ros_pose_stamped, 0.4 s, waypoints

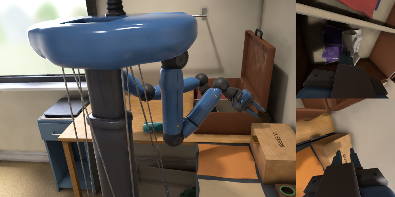R 285 -556 960, 17 -77 -62, 12 -60 79, 29. L 464 -334 841, 7 -35 -93, 19 -91 36, 3. Base. Camera -895 -507 1516, 85 37 -38, 37 -93 -8
right_pose: {position: {x: 0.2845, y: -0.5555, z: 0.9599}, orientation: {x: 0.894, y: 0.093, z: 0.050, w: 0.435}}
right_gripper: {position: 0.0290}
left_pose: {position: {x: 0.4636, y: -0.3339, z: 0.8413}, orientation: {x: 0.978, y: 0.102, z: 0.019, w: 0.181}}
left_gripper: {position: 0.0028}
base: {forward: 0.0000, left: 0.0000, turn_left: 0.000}

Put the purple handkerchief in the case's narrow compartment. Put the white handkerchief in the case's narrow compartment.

right_pose: {position: {x: 0.2845, y: -0.5554, z: 0.9599}, orientation: {x: 0.894, y: 0.094, z: 0.050, w: 0.435}}
left_pose: {position: {x: 0.4619, y: -0.3241, z: 0.8364}, orientation: {x: 0.983, y: 0.106, z: 0.012, w: 0.148}}
left_gripper: {position: 0.0002}
base: {forward: -0.0003, left: 0.0000, turn_left: 0.000}
